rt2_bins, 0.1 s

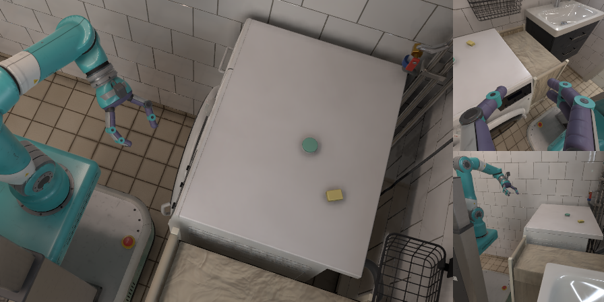R 184 -239 1041, -48 -70 -53, -85 52 7, 56, tips 0 -38 122, 10 33 123, -10 33 123. Camera -184 -498 2067, 36 6 -93, 31 -95 6

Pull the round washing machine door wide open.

0 131 129 118 140 121 133 137 128 124 128 128 125 128 128 125 128
